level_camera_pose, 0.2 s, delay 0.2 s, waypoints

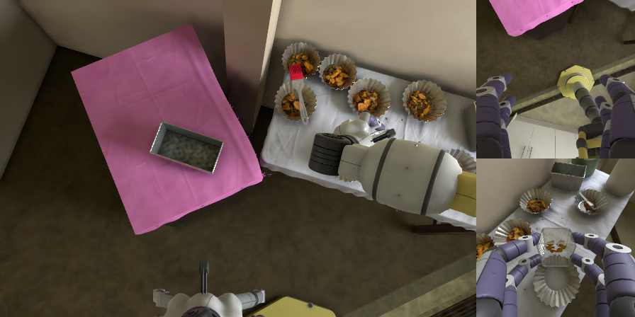R 423 1171 269, 61 76 24, 36 0 -93, 65, tips 29 -43 234, 29 47 234, -29 48 234, -29 -47 234. L -60 978 -161, 0 100 0, 100 0 -1, 202, tips 29 117 235, 29 -117 235, -29 -117 235, -29 117 235. Camera 2039, 1 98 19, 100 -1 0
R606793317561576524536500407065t500500500i500500500m500500500r500500500 L485745210500600500600500499202t500500500i500500500m500500500r500500500

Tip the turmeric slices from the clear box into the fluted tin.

R601794317572558539547500412051t500504499i500494499m500488497r500510498
